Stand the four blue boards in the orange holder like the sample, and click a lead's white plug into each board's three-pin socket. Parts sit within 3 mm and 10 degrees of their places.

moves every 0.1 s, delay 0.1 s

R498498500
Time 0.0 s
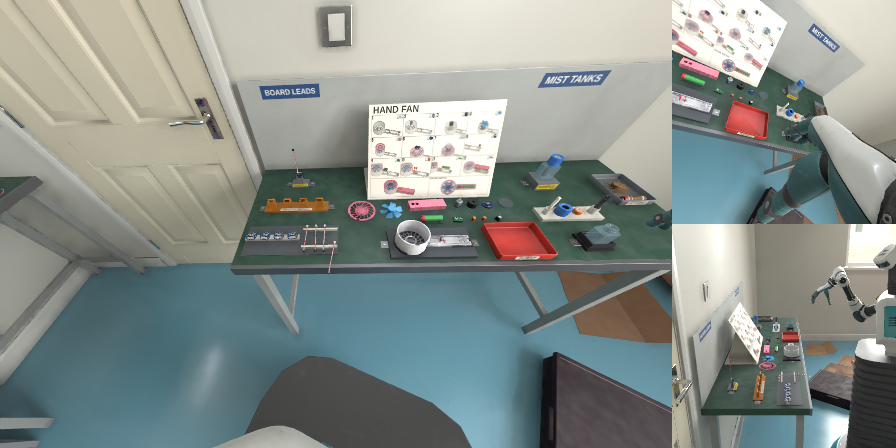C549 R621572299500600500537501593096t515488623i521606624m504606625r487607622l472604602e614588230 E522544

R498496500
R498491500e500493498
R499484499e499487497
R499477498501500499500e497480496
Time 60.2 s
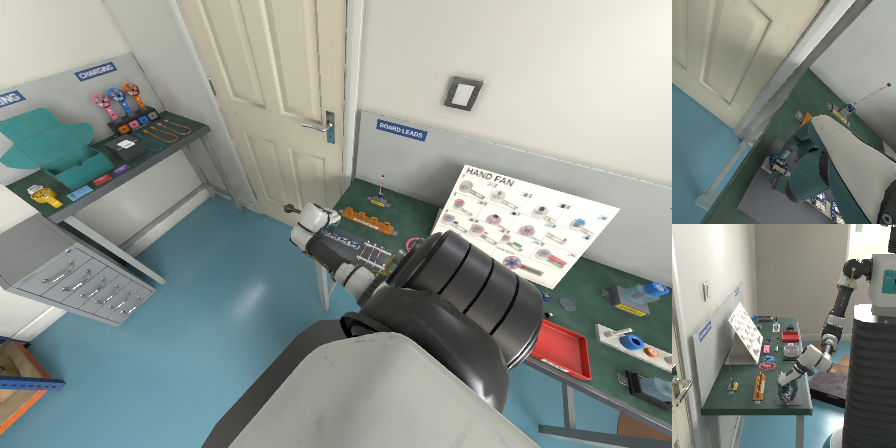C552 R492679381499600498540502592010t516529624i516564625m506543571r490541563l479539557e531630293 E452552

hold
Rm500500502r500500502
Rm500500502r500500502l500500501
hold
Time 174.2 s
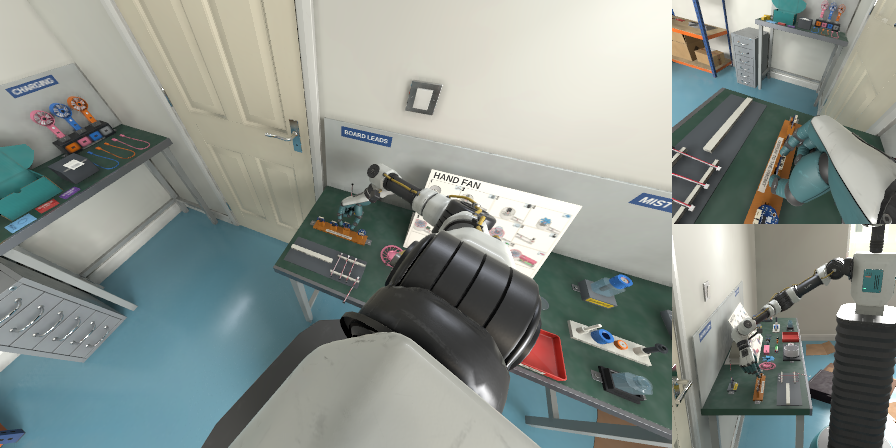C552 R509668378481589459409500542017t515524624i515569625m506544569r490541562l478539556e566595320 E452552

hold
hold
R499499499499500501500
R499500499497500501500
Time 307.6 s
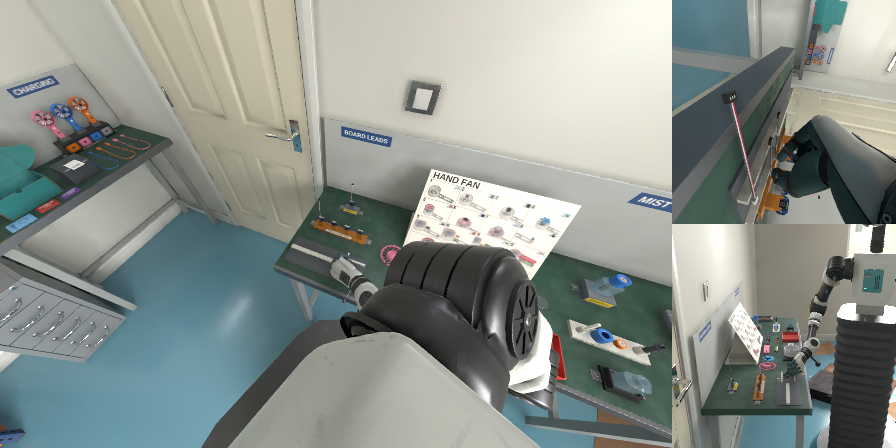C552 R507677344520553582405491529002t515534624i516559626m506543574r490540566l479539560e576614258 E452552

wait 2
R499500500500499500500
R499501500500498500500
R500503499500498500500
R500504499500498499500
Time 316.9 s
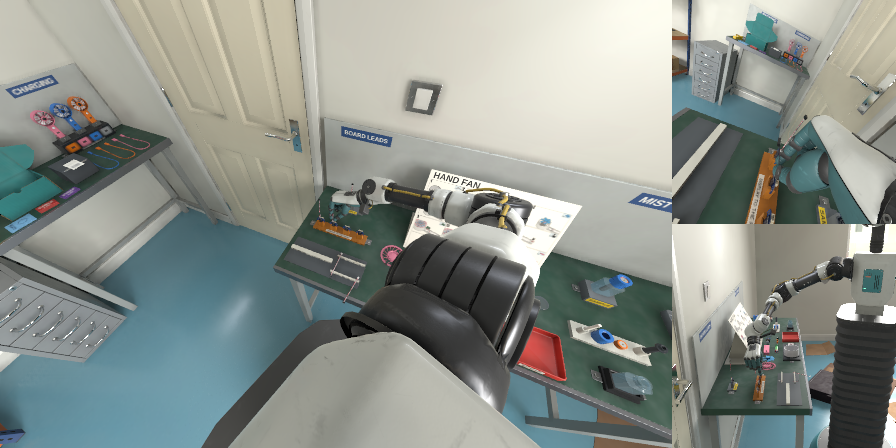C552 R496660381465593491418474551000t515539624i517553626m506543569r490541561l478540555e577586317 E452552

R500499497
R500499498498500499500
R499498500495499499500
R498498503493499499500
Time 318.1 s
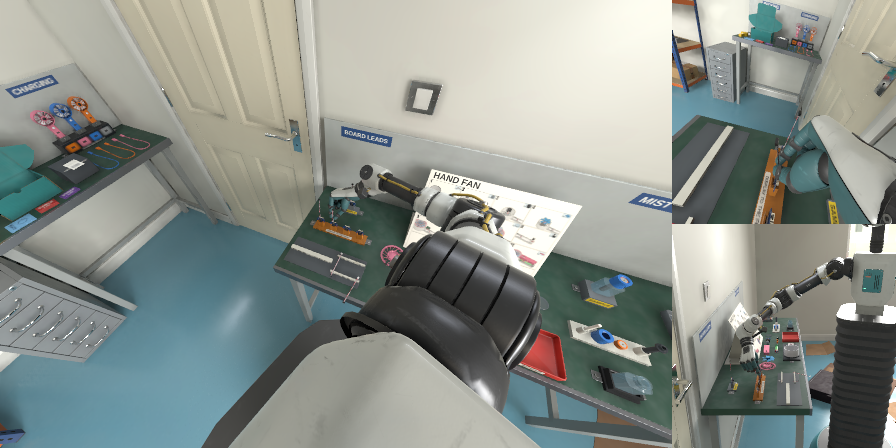C552 R496660383468590469416489553000t515539624i517553626m506543569r490541561l478540555e569593319 E452552

R499499503493500499500
R499499503493500499500
R499499503493499499500
R499499502494499499500
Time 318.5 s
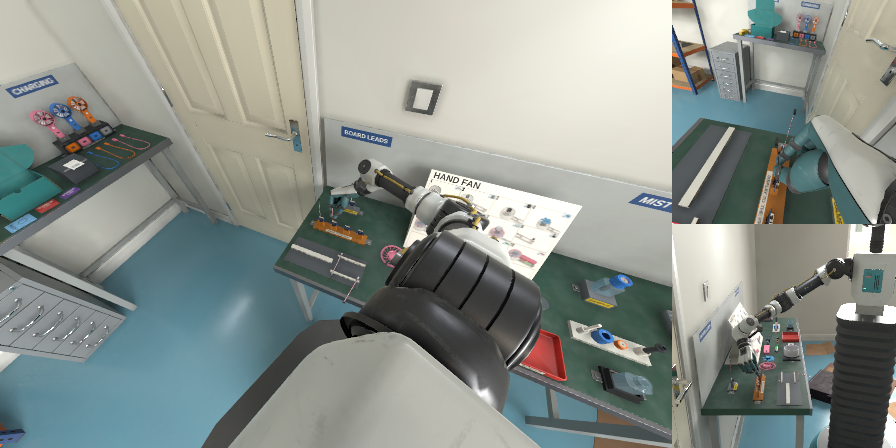C552 R496660384469586460416495554000t515539624i517553626m506543569r490541561l478540555e563597321 E452552

R499498502496500499500
hold
hold
hold
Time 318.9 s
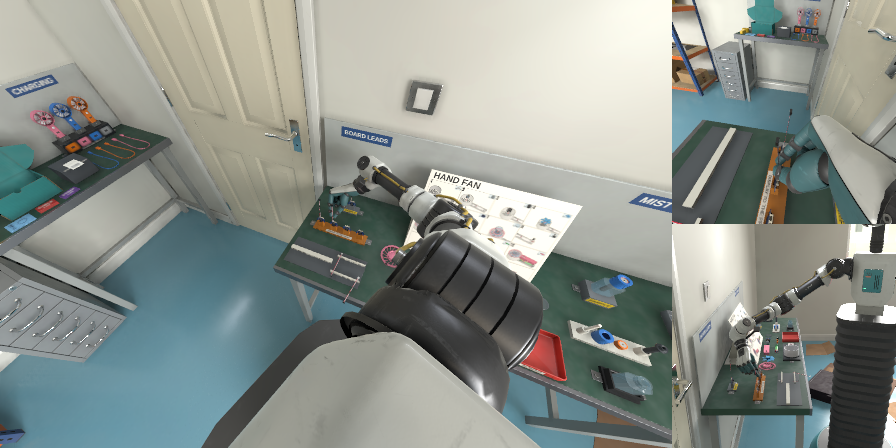C552 R496660385470585456416498554000t515539624i517553626m506543569r490541561l478540555e559598322 E452552

hold
hold
Rt501502499i500498499
Rt499500500i500499500
Rt500498500i500502500
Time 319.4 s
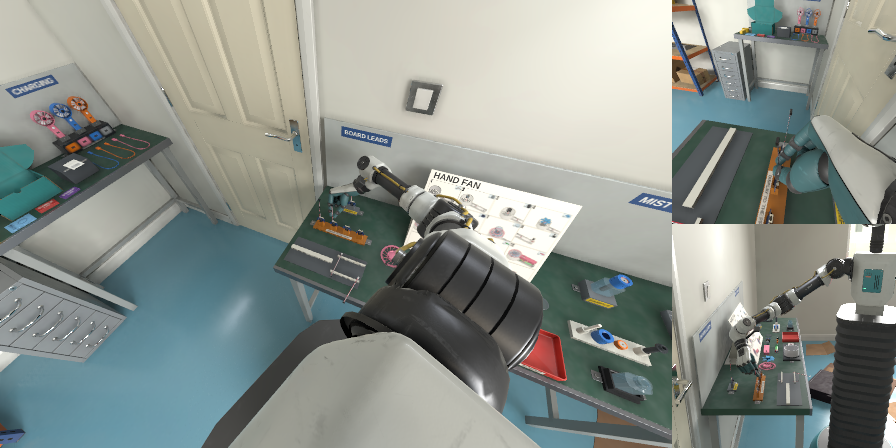C552 R496660385470585456416498554000t515538624i517554626m506543569r490541561l478540555e559598322 E452552

Rt500496500i500504500
Rt500492500i499510499m500500501r500500501l500500501
Rm500500502r500500502l500499502
Rt500497500i499505500m500499503l501499503
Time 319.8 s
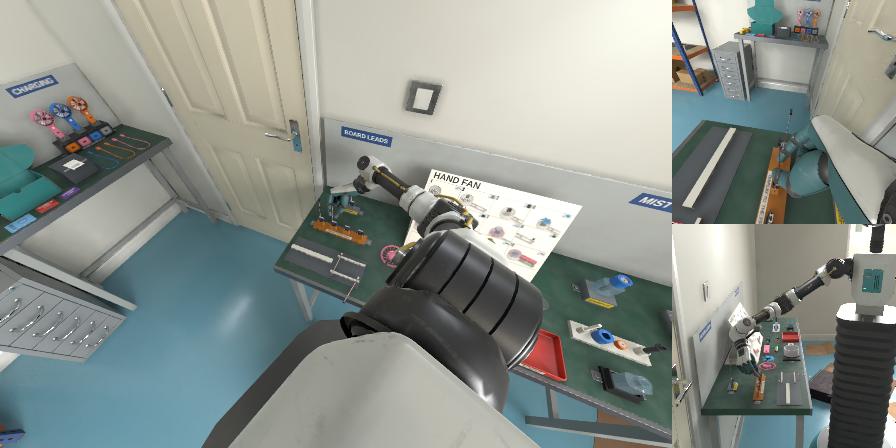C552 R496660385470585456416498554006t515531624i516561625m506543570r490541562l478540556e559598322 E452552

Rm500499503r500500502
Rm500500502r500500502
Rm500501502r500500502l500500501
R500499499500502500500l500500501
R500500499500505500500m500501502r500499501
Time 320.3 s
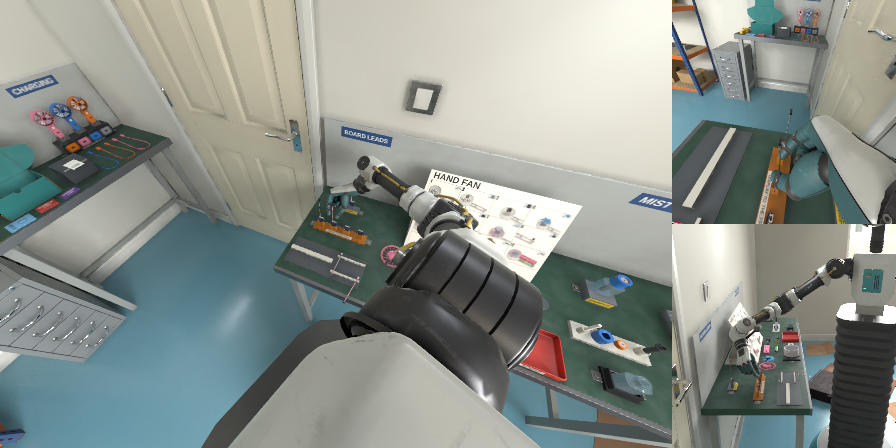C552 R496660385470585456416498554007t515531624i516563626m506543573r490541565l479539559e559598322 E452552

R501501498500510499500
R501501497500516499500r500500501
R501501497500519499500
R501501498500520500500
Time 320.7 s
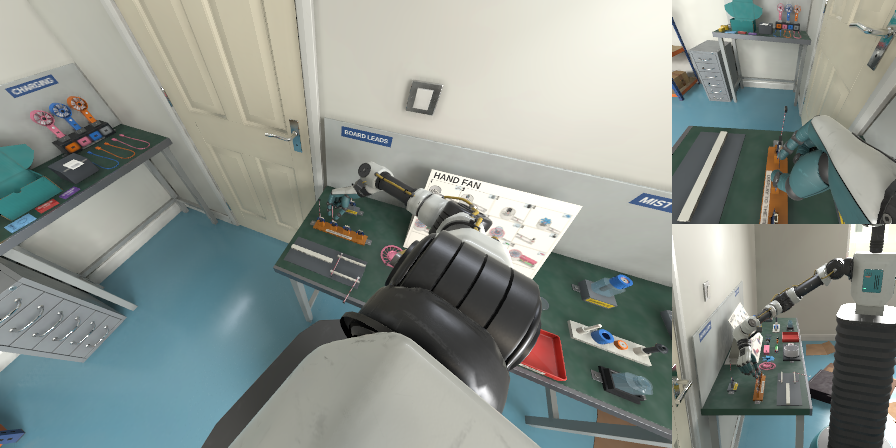C553 R497661385464585461426499567007t515531624i516563626m506544574r490540566l479539559e565597320 E452552

R501502498500520500500
R501502497500519500500
R501501497499519500500
R500501497499520500500
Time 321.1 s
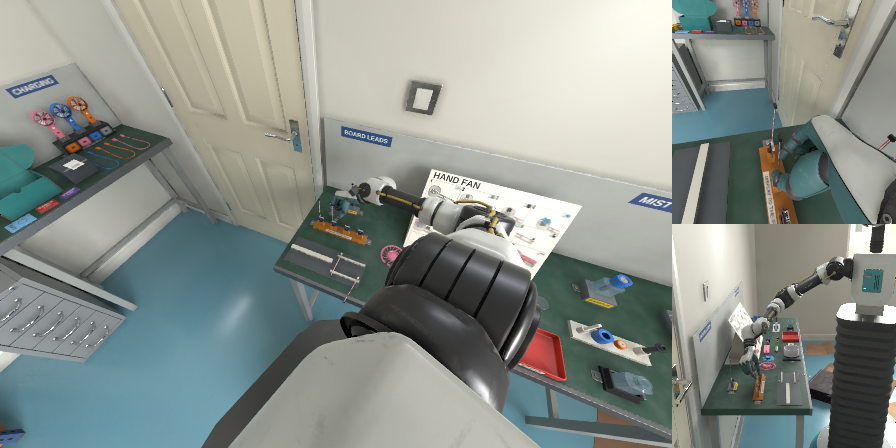C552 R497662385455585473449500586007t515531624i516563626m506544575r490540566l479539559e574594314 E452552

R499501497500520500500
R499501496500519500500
R500501497500519500500
R500502497500520500500
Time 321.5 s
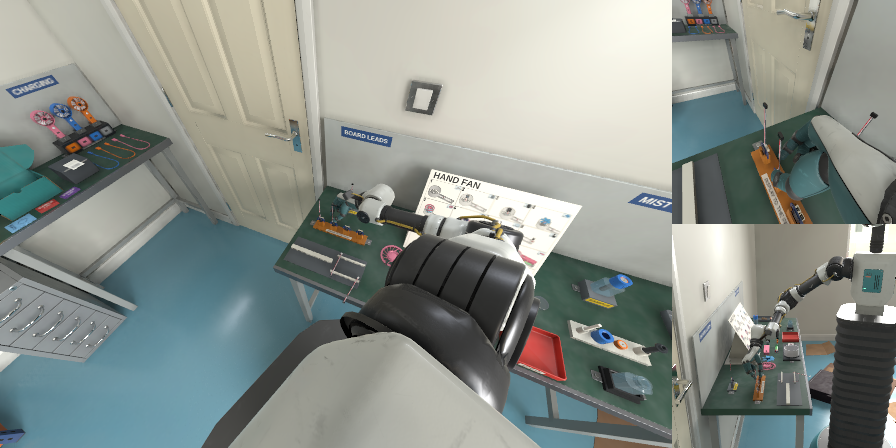C552 R497663384450585484471500596007t515531624i516563626m506544575r490540566l479539559e576597308 E452552

R499502497500520501500
R499502497500520501500
R500502497500520500500
R499501498500520500500
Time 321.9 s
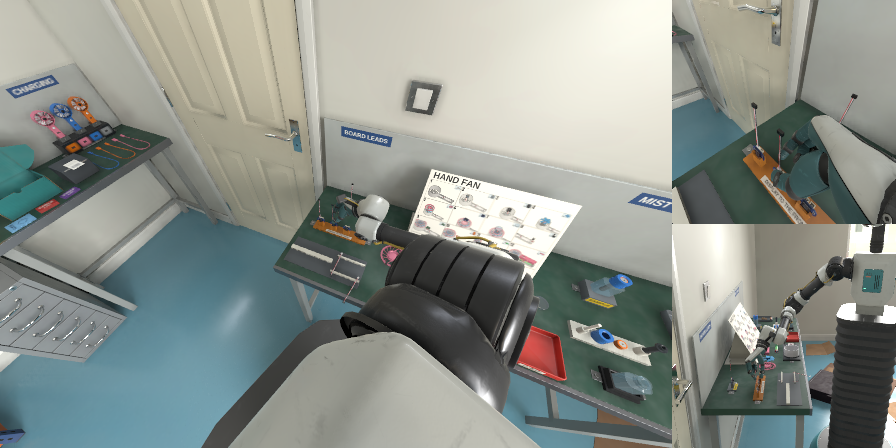C552 R497665384447585501502501600007t515531624i516563626m506544575r490540566l479539559e574607299 E452552

R499501498500520500500
R498501498501520500500
R498502498501520499500
R498502498500519500500
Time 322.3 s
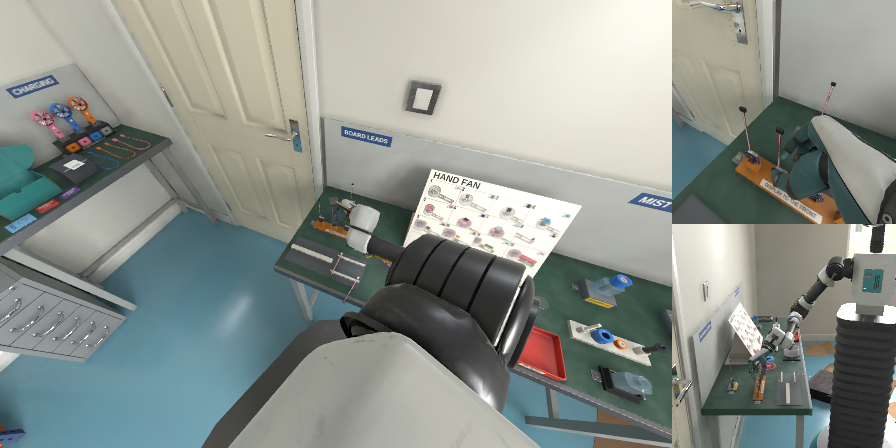C552 R497665384448585514526500597007t515531624i516563626m506544575r490540566l479539559e569613294 E452552

R499502498500517500500
R499501498500514500500
R499500499500509500500
hold
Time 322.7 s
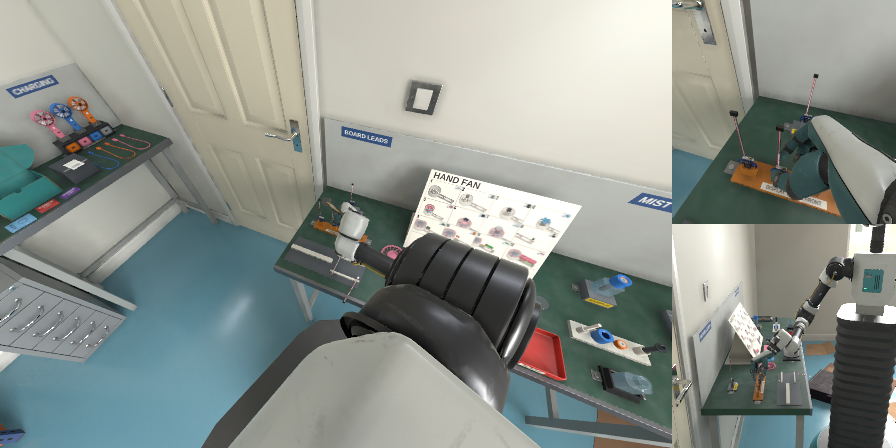C552 R497666384453584525547500588007t515531624i516563626m506544575r490540566l479539559e561620288 E452552

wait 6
R499499500
hold
hold
R499499500
hold
hold
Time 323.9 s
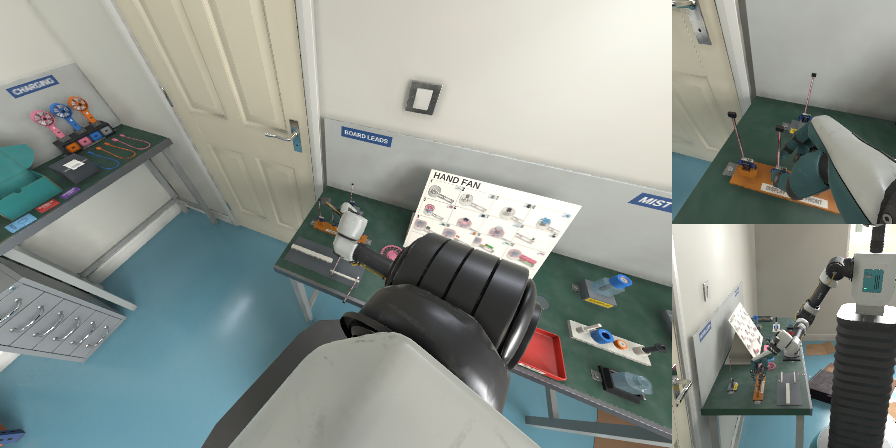C552 R497667384453584526548500588007t515531624i516563626m506544575r490540566l479539559e560621288 E452552

Rt500505500i500494500
R498499500
Ri500494500
Rt500504500i501494500
Rt500504500i501494499
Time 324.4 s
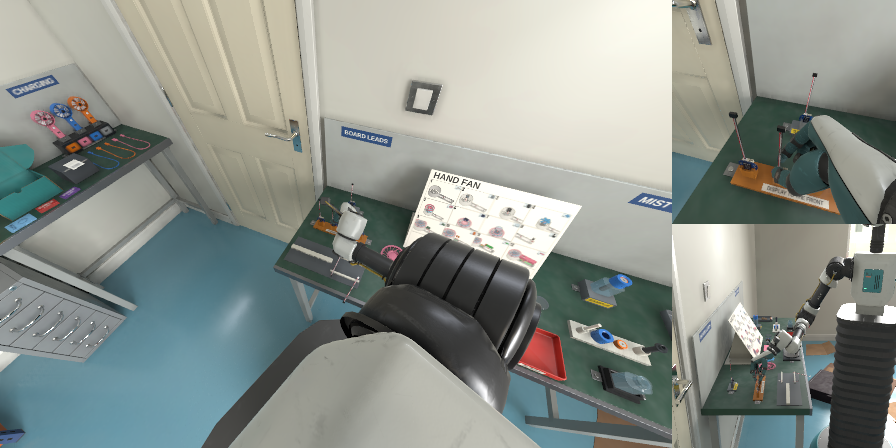C552 R497667384453584526548500588000t515536624i516556626m506544575r490540566l479539559e559621288 E452552

Rt500504500i501495499
Rt500504500
Rt500503499i500497499m500500499
Rt501503498i501495498m500500497r500500497l500500498
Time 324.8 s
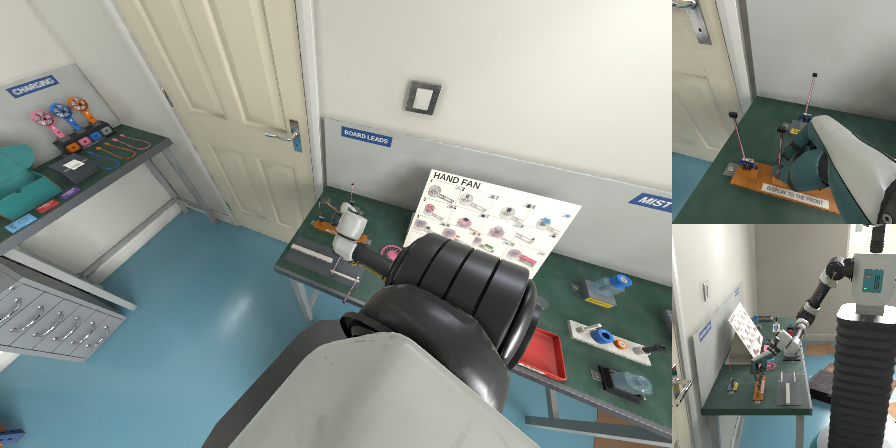C552 R497667384453584526548500588000t515539625i517553626m506544575r490540566l479539559e559621288 E452552

Rt501504498i501493498
R499499499i501495499m500500497r500500497l501500497
Rm500500497r500500497
Rt500505499m500500497l500501498
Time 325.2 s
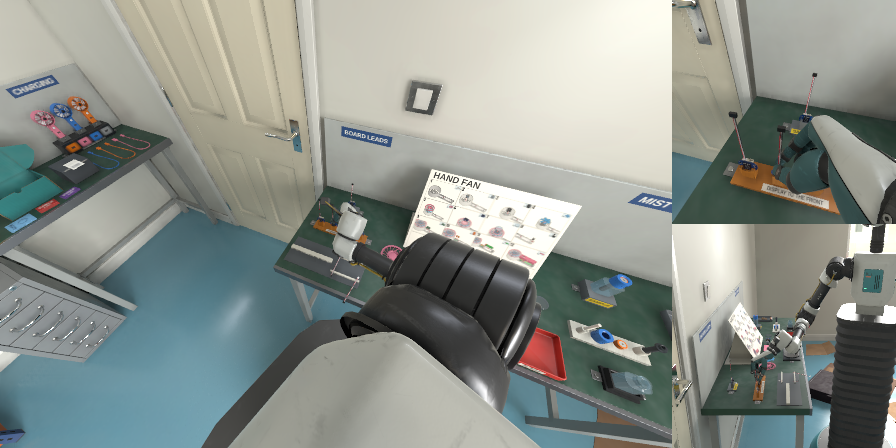C552 R497667384453584526548500588000t515539624i517551626m506544570r490540562l479539556e559621288 E452552

hold
hold
R500500500t501506498i501495498m500500499r500501499l500500499
R500501500t501507498i501494498
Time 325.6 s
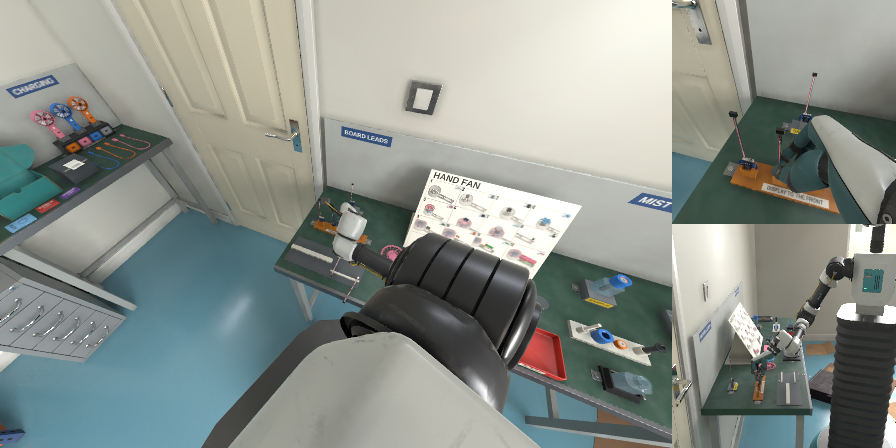C552 R497667384453584526548500588000t515539624i517551626m506544569r490540561l478540555e559621288 E452552

R500502499m500500498r500501498
R499502499
R499503499l500501499
R500503500
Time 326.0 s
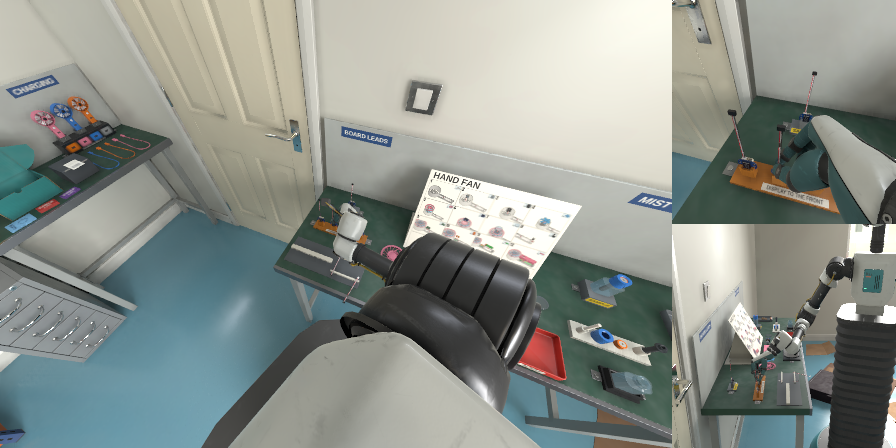C552 R497668384453584526548500588000t515540624i517551626m506544567r490542559l478540554e559621288 E452552

R500503500
R500503499
R499503499
hold
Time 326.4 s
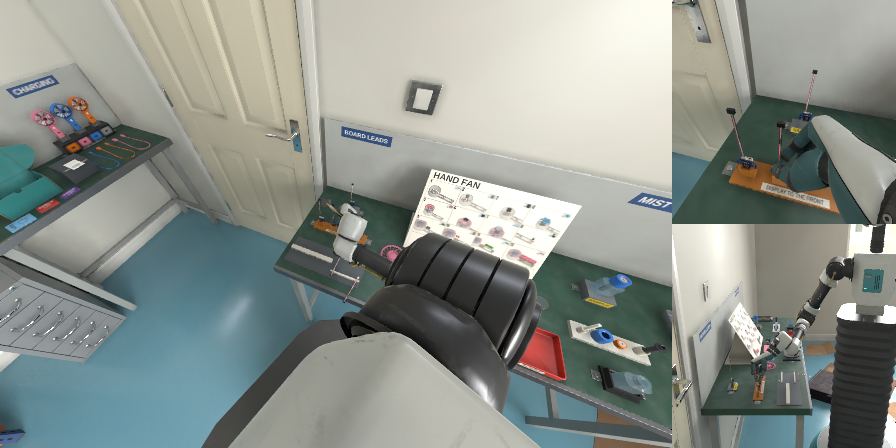C552 R497668384453584526548500588000t516540624i517551626m506544566r490542559l478541554e559622288 E452552

R499500499
R499499499
R499498500
R499496500
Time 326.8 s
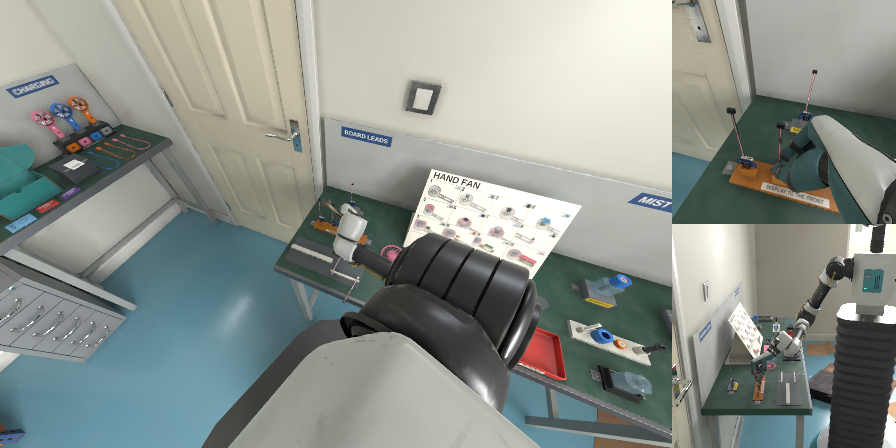C552 R497668384453584526548500588000t516540624i517552626m506544566r490542559l478541554e559622288 E452552

R499495499
R499495499
hold
hold
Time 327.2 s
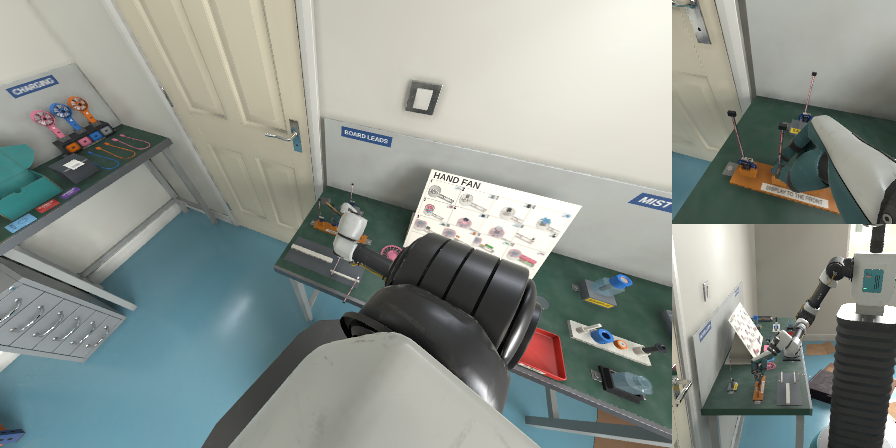C552 R497667384453584526548500588000t515540624i517552626m506544566r490542559l478541554e560621288 E452552

hold
hold
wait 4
R499500500t501505499
hold
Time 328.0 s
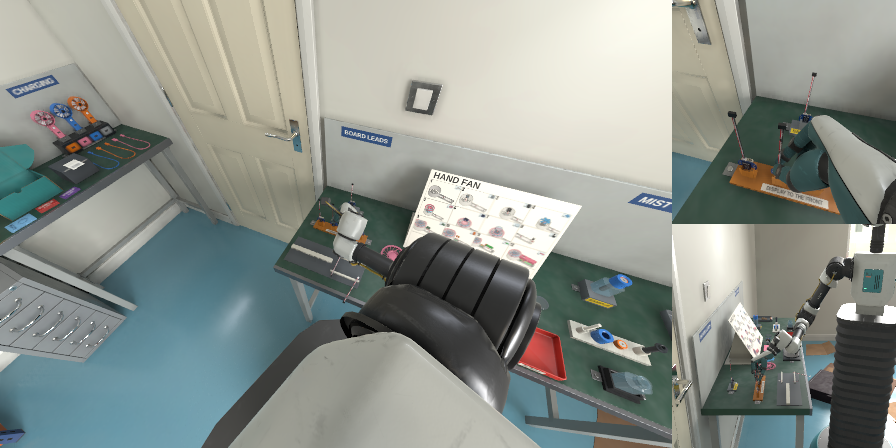C552 R497667384453584526548500588000t515540624i517552626m506544566r490542559l478541554e560621288 E452552

R499501499i500494498
R499501499t501505498i500495498m500500501l501499501
R499501499r500500501
hold
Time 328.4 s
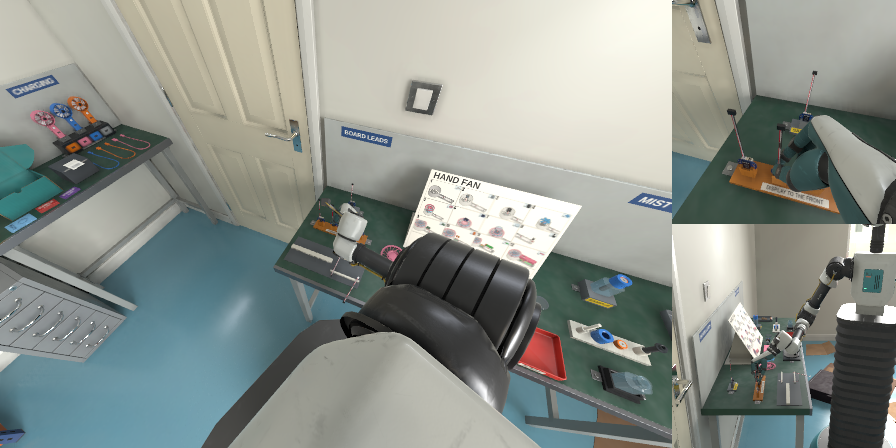C552 R497668384453584526548500588000t515539624i517551626m506544567r490542559l479540554e559621288 E452552

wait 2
Rt500502499i500497499
Rt500500501i500499500
Rt500498500i500502500
Rt500496500i499504500
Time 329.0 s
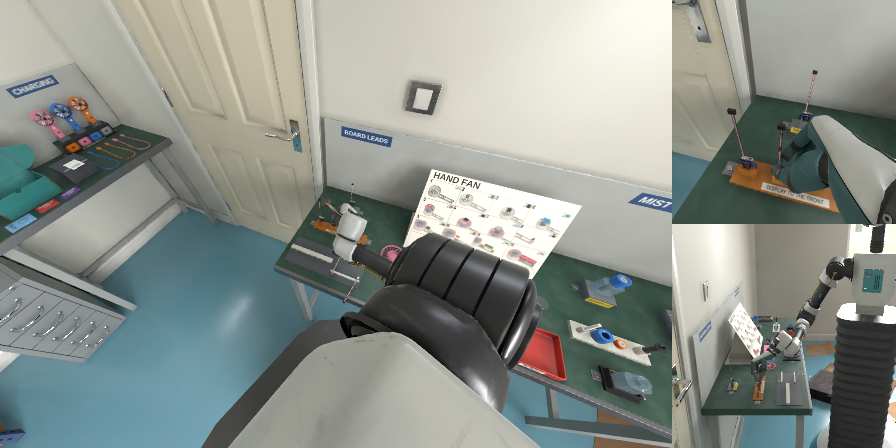C552 R497668384453584526548500588000t515538625i516552626m506544567r490542560l479540555e559621288 E452552

Rt500495499i499506500
Ri499508501
Rt501500500i499506499
Rt500501500i499506499m500500503r500500502l500500502
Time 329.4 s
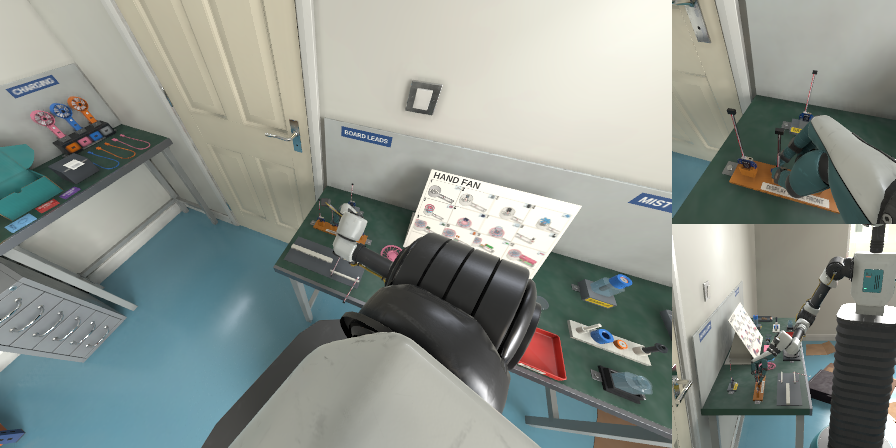C552 R497668384453584526548500588000t515534624i516554626m506544567r490542560l479540555e559621288 E452552

Rm500500505
Rm500500505r499500503
Rt500499500l500500502
Rm500500502r500500502
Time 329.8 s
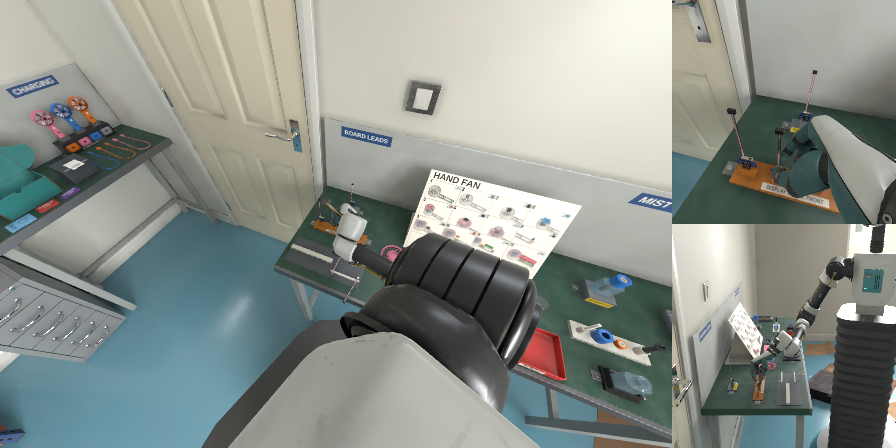C552 R497668384453584526548500588002t515535624i516559625m506544572r490541562l479540556e559621288 E452552

Rr500500502l500500502
hold
R500498499500500499500r500499501
R500497499r500499501l501499501
R502495498499500497500
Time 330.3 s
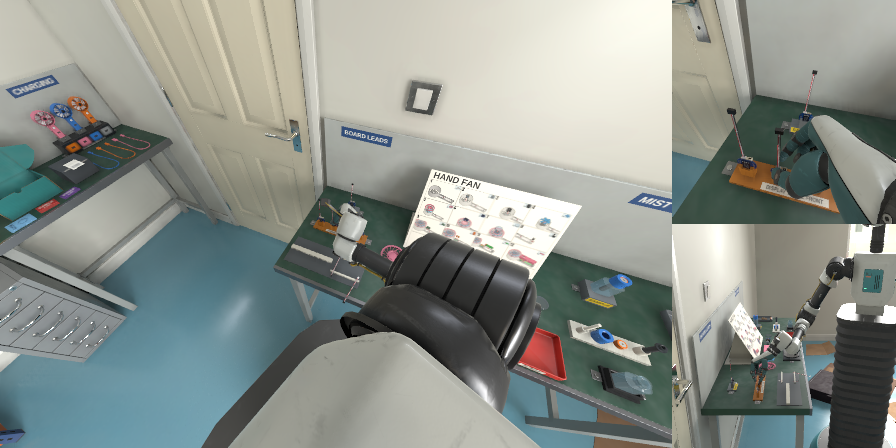C552 R497668384454585526548500588003t515534624i516559625m506544574r490541565l478540559e559621288 E452552

R504494497497500494500
R506494496496500493500
R505494496496500493500
R503497497497500495500
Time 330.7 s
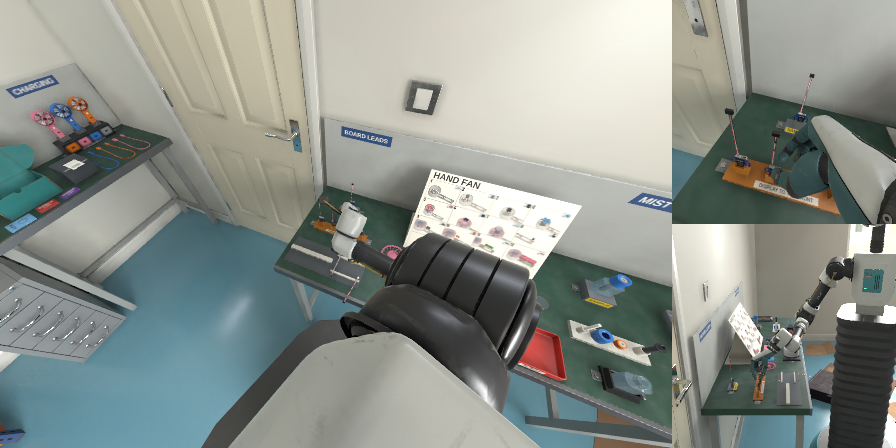C552 R500666383461589521548500588003t515534624i516559625m506544574r490540566l479539560e560620289 E452552

hold
hold
hold
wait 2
B496502500
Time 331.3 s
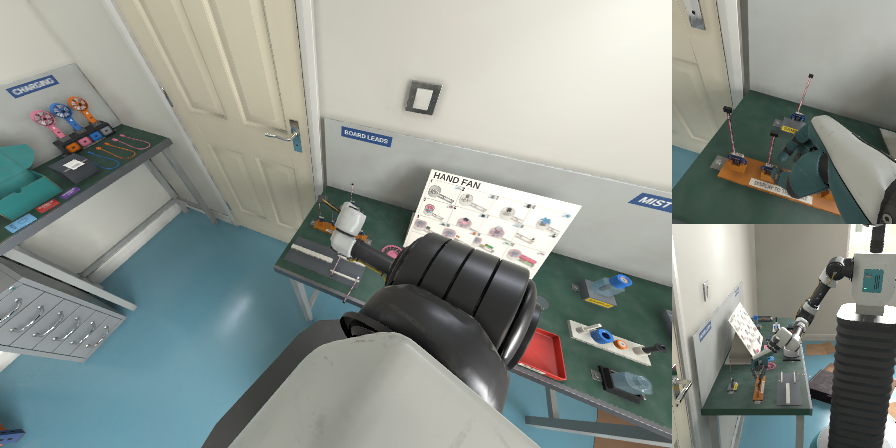C552 R500666382462590520548500588003t515534624i516559625m506544574r490540566l479539560e560621290 E452552

B485506500
R500497498 B473511501
B467514501
B471513501
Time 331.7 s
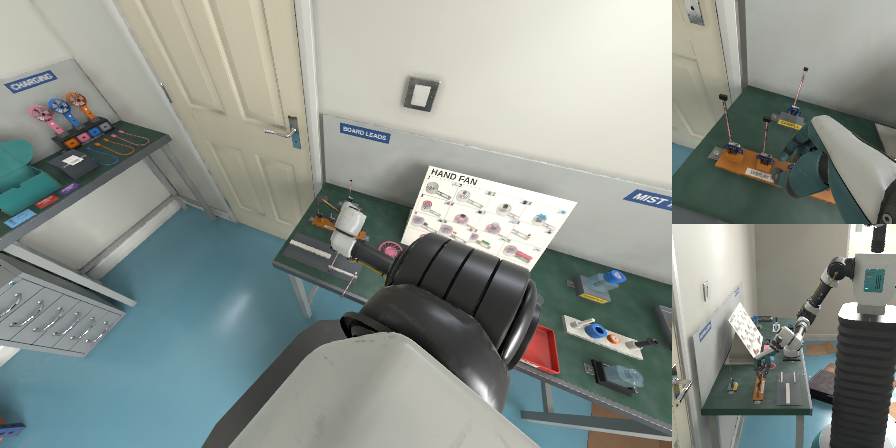C552 R502667380462591520547501588003t515534624i516559625m506544574r490540566l479539560e562621288 E452552

B484507500
hold
hold
hold
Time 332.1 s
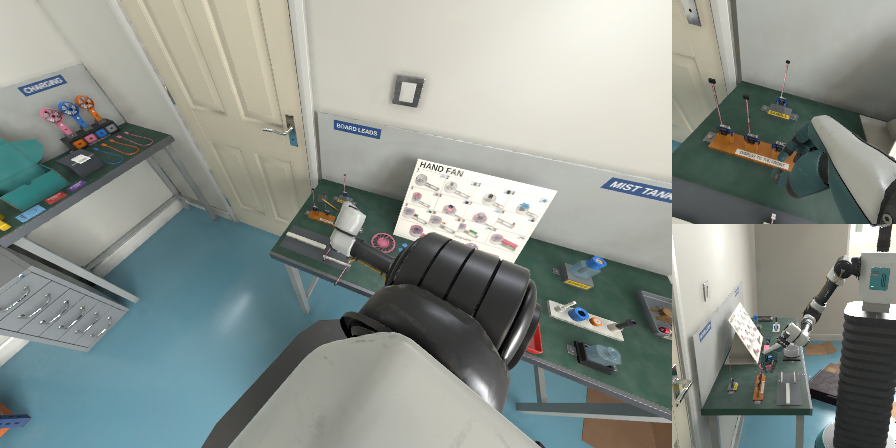C552 R500669387462590520547500588003t515534624i516559625m506544574r490540566l479539560e559624296 E452552

hold
hold
hold
hold
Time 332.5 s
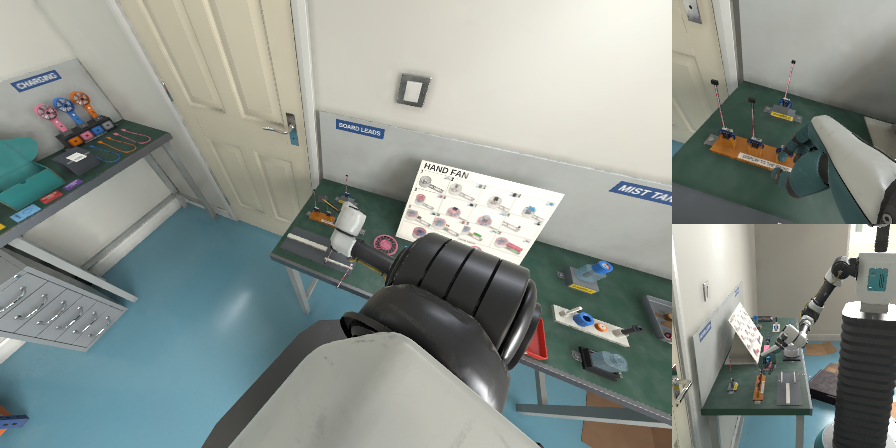C552 R502665384462590520547500588003t515534624i516559625m506544574r490540566l479539560e563619292 E452552

hold
hold
hold
R499498498501497497500
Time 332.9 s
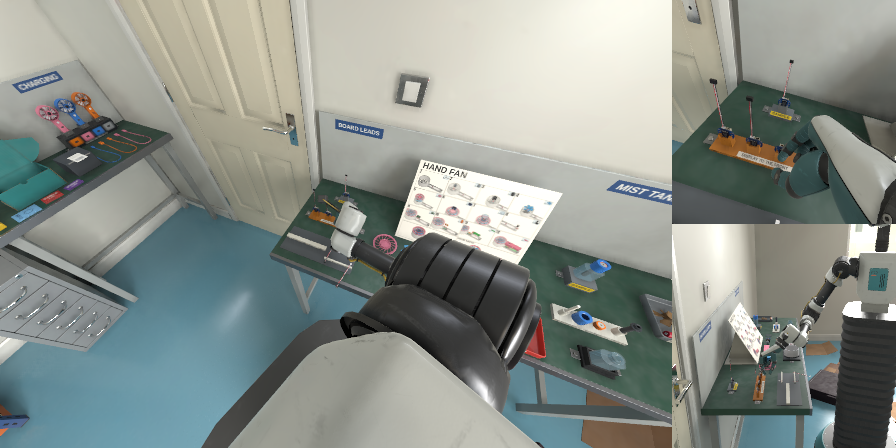C552 R502665386462590520547500588003t515534624i516559625m506544574r490540566l479539560e562619294 E452552

R500496495503495494500
R501495491505491490500
R501494490506489488500
R501493490507487486500
